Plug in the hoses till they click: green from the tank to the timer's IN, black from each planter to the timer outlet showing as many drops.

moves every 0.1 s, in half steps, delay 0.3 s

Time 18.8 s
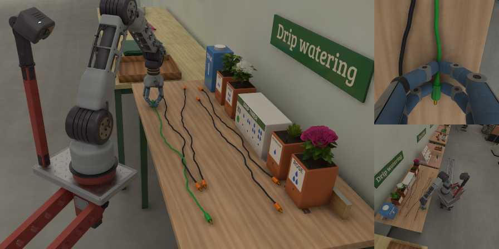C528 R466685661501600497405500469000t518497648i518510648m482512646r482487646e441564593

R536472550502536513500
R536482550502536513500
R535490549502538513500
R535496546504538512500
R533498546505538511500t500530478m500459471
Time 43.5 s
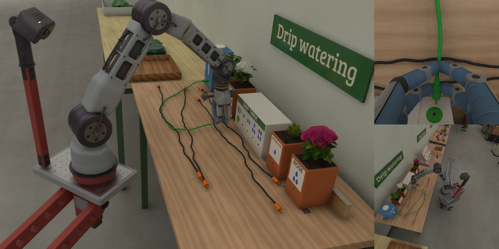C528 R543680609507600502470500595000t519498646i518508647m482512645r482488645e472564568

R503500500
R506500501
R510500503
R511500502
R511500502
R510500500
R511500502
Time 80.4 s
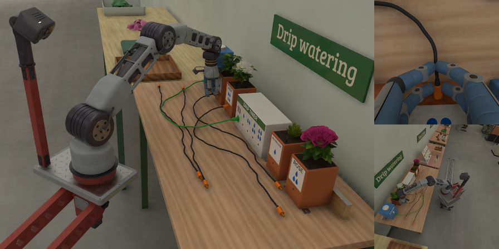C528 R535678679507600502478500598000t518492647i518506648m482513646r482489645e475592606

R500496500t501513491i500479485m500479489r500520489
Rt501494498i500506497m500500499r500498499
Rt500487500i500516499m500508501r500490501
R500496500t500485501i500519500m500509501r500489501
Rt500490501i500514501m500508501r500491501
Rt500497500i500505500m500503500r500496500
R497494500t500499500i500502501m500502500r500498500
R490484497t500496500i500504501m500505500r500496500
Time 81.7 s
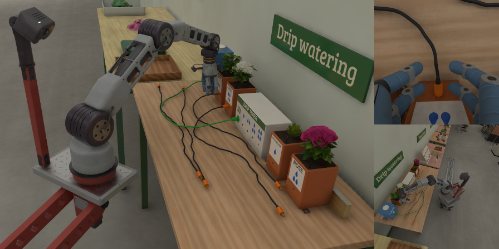C528 R533674677507600502478500598041t518471647i518528647m482528647r482472646e473589605

R465490390500528503500t500489500i500512500m500512500r500488500
R473500387500534503500t500489500i500511500m500512500r500488500
R481502384500538503500t500489500i500511500m500512500r500488500
R487502386500540503500t500489500i500511500m500511500r500489500
R497502389500540503500t500489500i500512500m500511500r500489500
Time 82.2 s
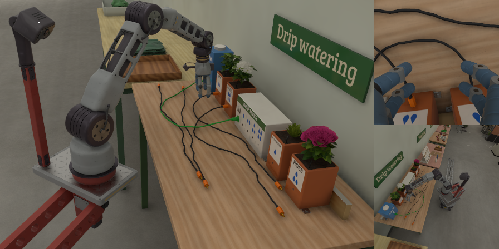C528 R523667655507600501493499600076t518454647i518546647m482545647r482455647e464570589

R508500394500540503500t500488500i500512500m500511500r500489500
R516500398498540504500t500489500i500511500m500511500r500489500
R522500400498540501500i500511499m500511499r500489499
R527500404498540501500t500492500i500508500m500509500r500491500
R530500405500542503500t500495500i500505500m500505500
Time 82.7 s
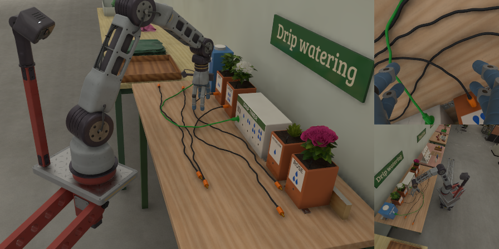C528 R522668627505600500527499596113t518435647i518564647m482563647r482437647e458559573

R531500406500542503500
R533500405501540502500
R533498405500540500500
R533500402500540500500
R535500401501540502500
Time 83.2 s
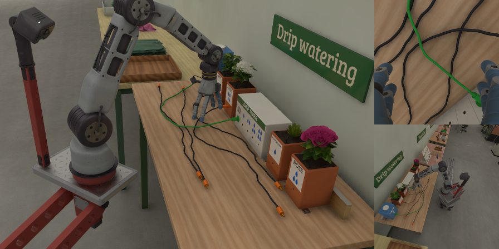C528 R528668602503600498559500580126t518426647i518574647m482574647r482426647e458556562

R537500397501540502500
R538500392501540502500
R540504390500540500500
R542510391500538500500
R546520396498534501500
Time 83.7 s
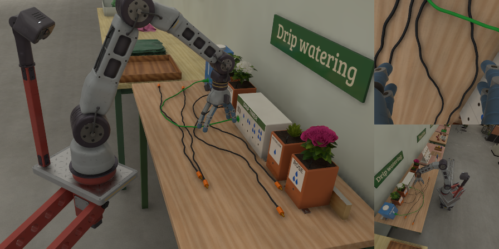C528 R536668577501600499584499555126t518426647i518574647m482574647r482426647e460554552

R551532400500530500500
R552542414500522500500
R545546429500512500500
R537542449
R527530466
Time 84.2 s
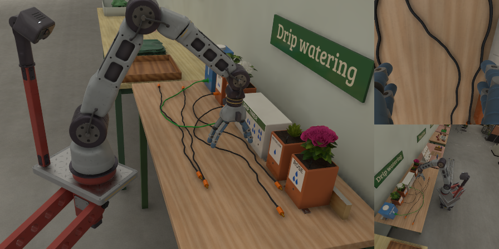C528 R547672550500600500596500528126t518426647i518574647m482574647r482426647e468557543

R517518483499500498500
hold
hold
R498500501
hold
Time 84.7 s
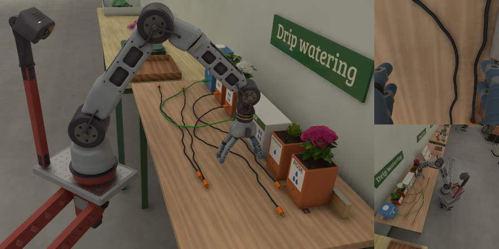C528 R555680540500600500597500524126t518426647i518574647m482574647r482426647e478562538

R500502500
R504506499
R508512501
R512522503
R515530504
R511530502
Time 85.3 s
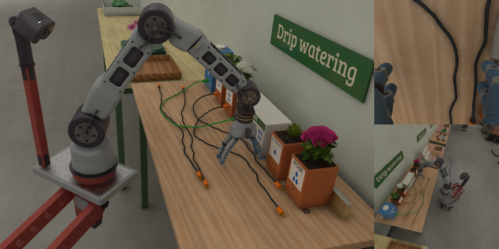C528 R555681540500600500597500524126t518426647i518574647m482574647r482426647e478563538

R506522501
hold
R500504500
hold
hold
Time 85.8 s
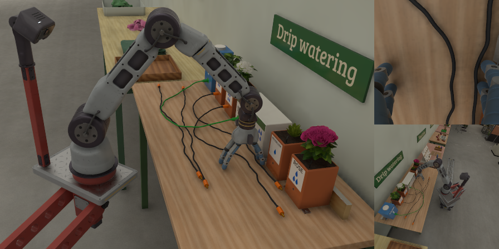C528 R557687541500600500597500524126t518426647i518574647m482574647r482426647e483566539

hold
R495500496t500503500i500496500m500496500r500504500
R488500494t500507500i500493500m500492500r500507500
R477500489t500510500i500490500m500489500r500509500
R469500488t500510500i500490500m500490500r500510500
R461500484t500508500i500490500m500490500r500510500
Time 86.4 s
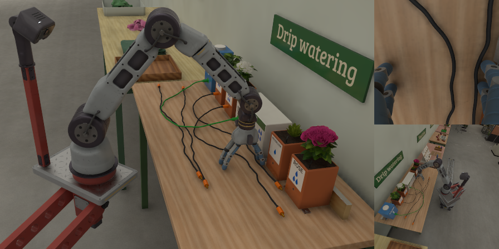C528 R557687540501600500597499524126t518427647i518573647m482574647r482427647e483566538

R456500483t500506500i500490500m500490500r500510500
R453500479t500505500i500490500m500489500r500510500
R453500479t500506500i500490500m500489500r500510500
R457500481t500507500i500490500m500488500r500510500
R462500485t500507500i500490500m500488500r500510500
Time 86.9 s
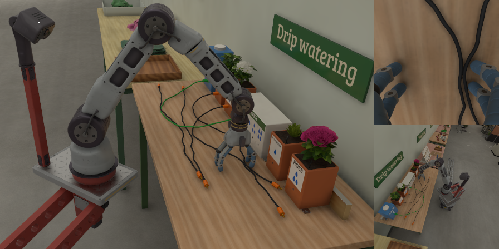C528 R549687537501600500597499524100t518441647i518557647m482557647r482443647e478562537

R472500488t500508500i500489500m500488500r500510500
R481498491t500508500i500489500m500489500r500511500
R493488497t500508500i500489500m500489500r500511500
R503474498t500508500i500489500m500488500r500512500
R513458493t500509500i500488500m500488500r500512500
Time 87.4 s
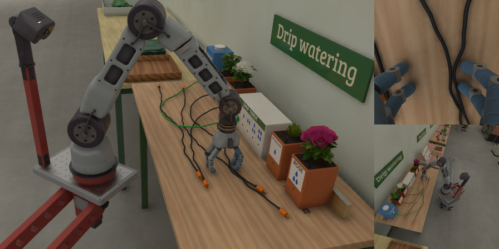C528 R539687533501600500597499524074t518452647i518542647m482540647r482459647e471559535

R515454487t500510499i500494499m500495499r500506499
R512466489t500510499i500494499m500495499r500505499
Rt500511500m500497500
Rt500502499i500495499m500496499r500505499
Rt500512496i500480493m500480493r500521493
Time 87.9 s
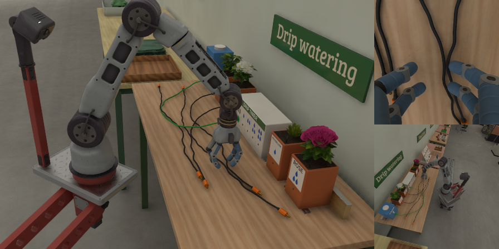C528 R540680531500600500597500524044t518466647i518526647m482525647r482475647e468556535

R500500500t500502500i500500501m500500501r500500501
R500494497t500502501i500505502m500505502r500495502
R504484492500498500500
R513474481502496499500
R525466463502492499500
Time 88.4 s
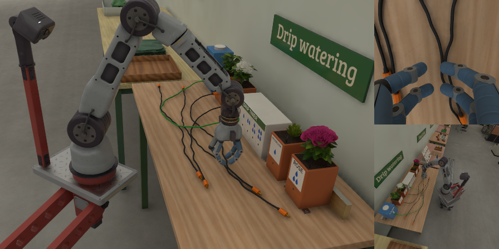C528 R540678531500600500597500524017t518480644i518513644m482512643r482488643e467556534

R536464440502488499500
R548470419502484496500
R555484404504480495500
R557494398504478495500
R560500398504476495500
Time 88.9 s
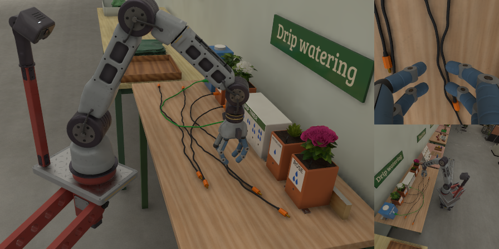C528 R545672523501600501596499529028t518478646i518522647m482521646r482479647e466556532

R563506399504476495500
R566514403504478495500
R571522410504480495500
R571528424502482496500
R566532441503486498500
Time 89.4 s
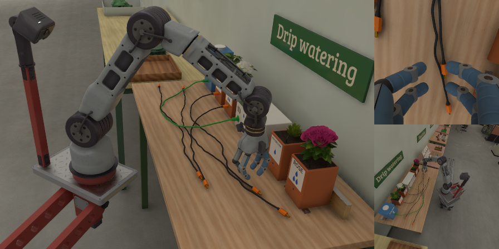C528 R559670499504600505588494547028t518478646i518522647m482522646r482479647e476563520

R553528460502490499500
R536520474500494497500
R521512488
R508506494
hold
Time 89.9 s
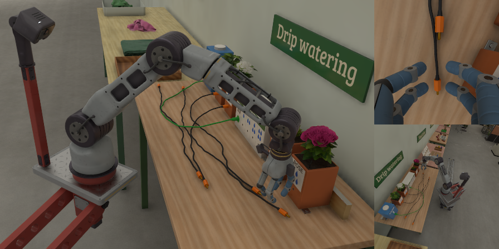C528 R575676481505599509580491559028t518478646i518522647m482522646r482479647e491578508

hold
hold
R498506501500502503500
R496516501496502505500
R497532500495504506500
R498540501496504505500
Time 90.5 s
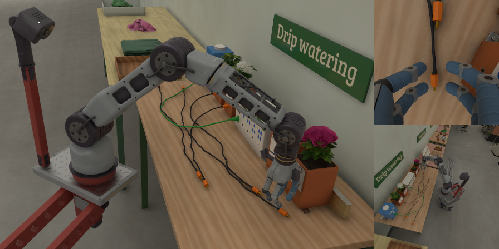C528 R577678479506599509580490560028t518478646i518522647m482522646r482479647e493580507

R503538500498502504500
R503526500
R503516500
R500508500
hold
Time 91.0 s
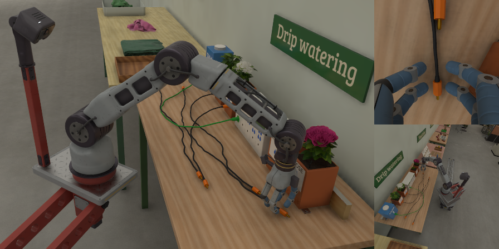C528 R577685479502600506581495558028t518478646i518522647m482522646r482479647e496583507

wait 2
Rt500502500i500497500m500497500r500502500
Rt500504500i500495500m500495500r500504500
Ri500495500
Rt500504500i500495500m500495500
Rt500504500i500495500m500495500r500503501
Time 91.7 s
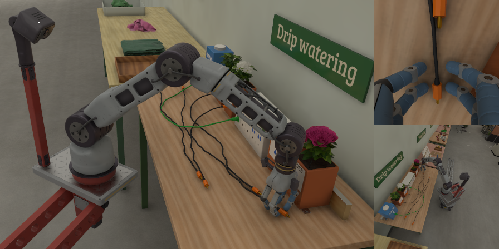C528 R577687479502600505581495558027t518478646i518521647m482521646r482479646e497584507

Rt500504500i500495500m500495500r500503501
Rt500504501i500495500m500495500r500504501
R501504502t500504500i500495500m500495500r500505500
Rt500505500i500495500m500500499r500501500
Rt500505500i500495500m500501500
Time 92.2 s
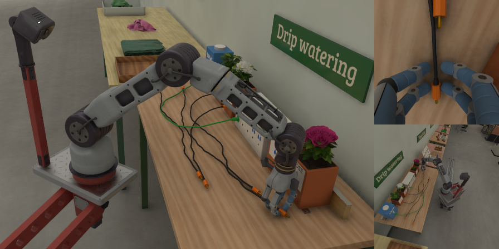C528 R577687479502600505581495558013t518485646i518514647m482514647r482483646e497584507

Rt500505500i500495500
Rt500505500i500494500
Rt500506499i500494499
Rt500507499i500493499
Rt500507497i500489495m500491497r500507498
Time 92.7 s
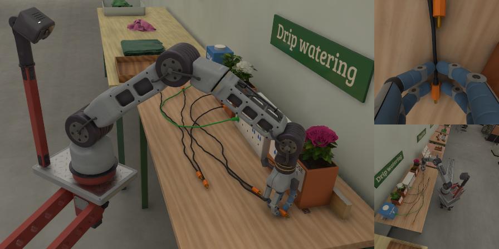C528 R577687479502600505581495558000t518491647i518507647m482514647r482483646e497584507

Rt500519489i500471483m500473487r500525489
Rt500530480i500458468m500460474r500539477
Rt500534477i500454462m500458469r500543472
Rr500542472
hold
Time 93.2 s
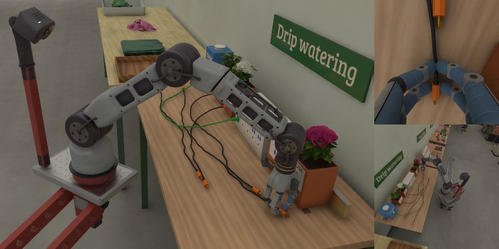C528 R577687479502600506581495558000t518492648i518506648m482511646r482485646e497584507

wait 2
R497492502
R493478505
R489454513499492498500
R482440523497484500500
R473432544497474500500
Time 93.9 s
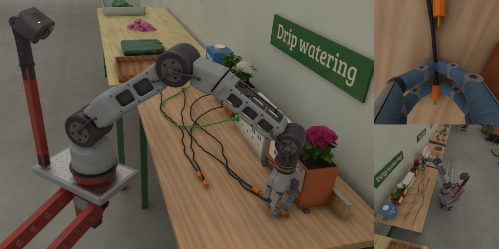C528 R577687479502600506581495558000t518493647i518506648m482510646r482486646e496584507

R465438564497466500500
R463454578497460500500
R462474581497460500500
R464488580497460500500
R465494579499462498500
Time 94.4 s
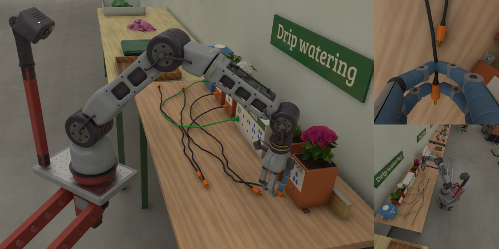C528 R572673487502600504571496571000t518493647i518506648m482510646r482486646e489574513

R467500578499462498500
R467502575498460497500
R469500574498460497500
R470500575499460498500m500459470
R473500576499462498500
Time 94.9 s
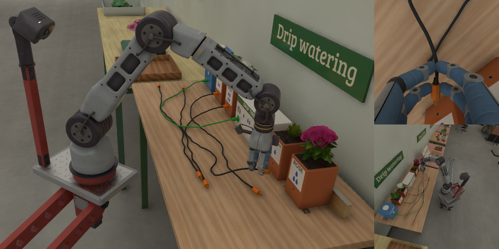C528 R563669508502600502543497590000t518493647i518506648m482510646r482486646e480564524

R474502577498462497500
R478506582499460496500i500455463
R483512586500460497500
R492520592499462496500
R500528593499464496500
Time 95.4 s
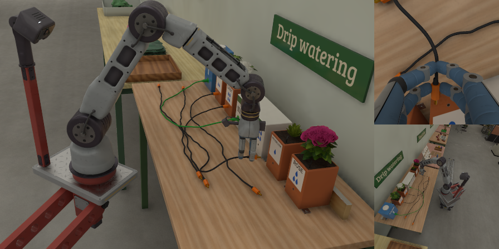C528 R556670527504600501510499600000t518495647i518505648m482510646r482486646e473559533

R510534586500468497500
R516534570500476500500
R518528549500488500500
R513520532
R508510514502500499500
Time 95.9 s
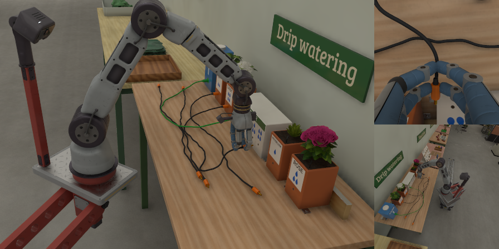C528 R555675549507600502477500597000t519495647i518505648m482510646r482486646e473560541

Rt500530479
hold
hold
R500500500
R504500499
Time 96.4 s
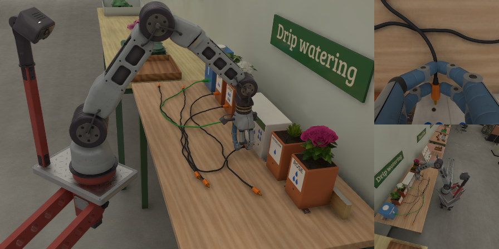C528 R558679557507600502471500596000t519496646i518505648m482510646r482486646e478563545

R508500501
R511500502
R510500500
R510500500498502501500
R511500502
R512500503
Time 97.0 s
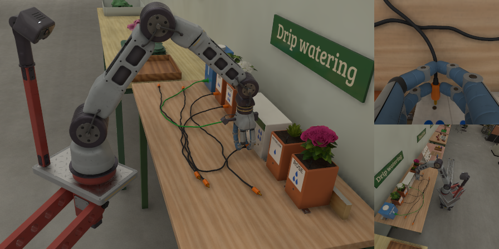C528 R560679557507600502472500596000t519496646i518505648m482510646r482486646e479563545

R510500503
R510498503
R510494503
R511492502
R511490502
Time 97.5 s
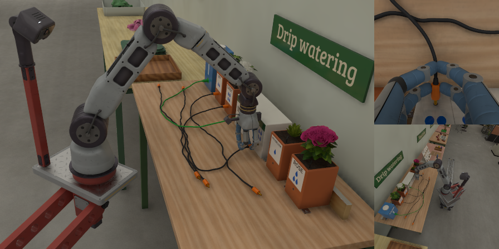C528 R562680557507600502472500596000t519496646i518505648m482510646r482486646e481565545

R512490503
R512490503
R515492504
R515492504
R518492504
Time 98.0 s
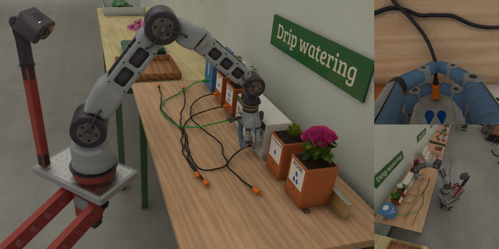C528 R564678557506600501472500596000t519496646i518505648m482510646r482486646e482565545

R518492504
hold
hold
R508492501
R503492500
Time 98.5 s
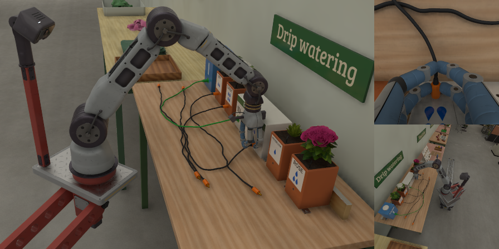C528 R566678558505600501472500596000t519496646i518505648m482510646r482486646e483567546

R500494500
R497494500
hold
hold
Ri500456464m500459471r500541473
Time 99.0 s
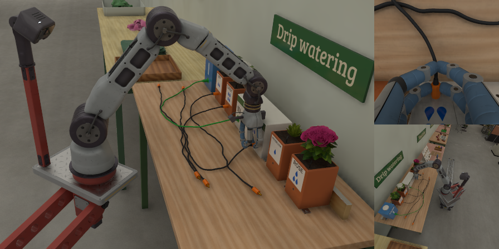C528 R566678558505600501472500596000t519496646i518505648m482510646r482486646e483566546

R502494499t500519488i500467476m500469481r500532482
Rt500499497i500493493m500492495r500511495
Rt500484501i500514498m500509500r500494500
R500494500t500482501i500518499m500511500r500492500
Rt499482502i500515501m500512500r500492500
Rt500493501m500506501r500495501
R499500498t500500501r500499501
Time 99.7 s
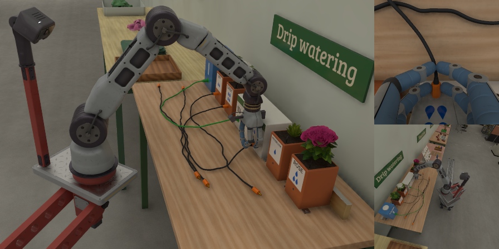C528 R566678558506600502472500596007t519487645i518510645m482514646r482484646e483566546

R495492493t500502500m500499500
R491484484m500499500r500501500
R487476468
R487474450500506500500
R488476442501518502500
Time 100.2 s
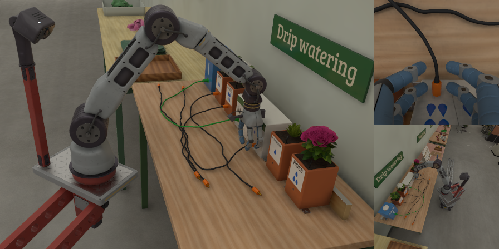C528 R565676557507600502472500596028t519478647i518522646m482523647r482478647e482565545

R491484443500530503500
R493490446500536503500
R494492450500538503500
R497496455500538503500
R499500457498538504500
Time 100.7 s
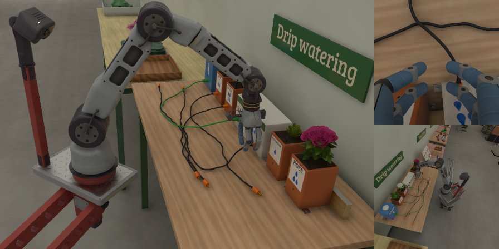C528 R562671545506600501486500599028t518478646i518522646m482522647r482478647e477562540

R501500460499538506500
R499500461501538504500
R502500462501538502500
R499500461500538503500
R501502460500538503500
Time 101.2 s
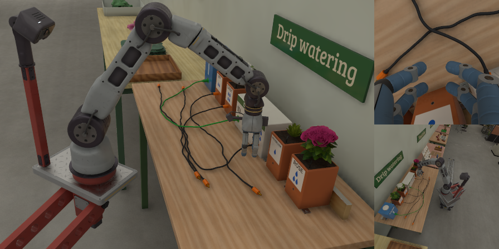C528 R561670533503600499519500598028t518478646i518522646m482522647r482478647e477562536

R502504462501538504500
R501506460502538503500
R501508460502538503500
R501508457501538502500
R503512456501536502500
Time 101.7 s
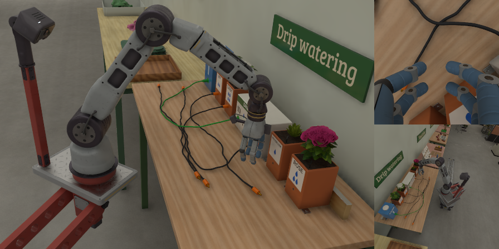C528 R561671524500600500550500586028t518478646i518522646m482522647r482478647e478563532

R502516454501536502500
R500518456501536502500
R500520458501532502500
R499518461501524502500
R500518468501516502500
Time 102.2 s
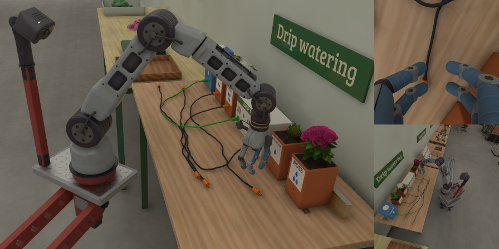C528 R561674513499600502575500566028t518478646i518522646m482522647r482478647e481565527

R499512478500510500500
R500506490500504500500
R500502497
hold
hold
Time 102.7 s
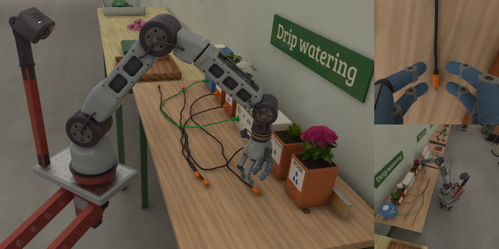C528 R561678505498600503585500552028t518478646i518522646m482522647r482478647e483567522

hold
R498508501
R498516501
R498532501
R498540501500502500500
R498538501
R500526500
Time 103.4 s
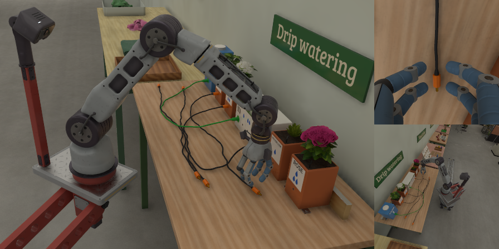C528 R561679505498600503585500552028t518478646i518522646m482522647r482478647e484568522

R500514500
R500510500
hold
hold
Rt500503500i500498500m500497500r500504500
